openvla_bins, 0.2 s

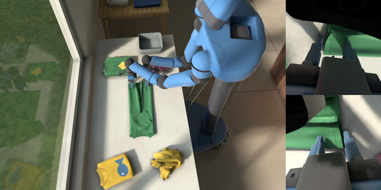R 33 -100 2073, 3 73 68, -5 -68 73, 45. L -89 -90 2075, 5 67 74, 5 74 -67, 48. Base. Camera 1676, -5 -56 -83

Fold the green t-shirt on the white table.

128 129 129 128 128 128 123 128 128 128 128 128 128 129 128 128 128
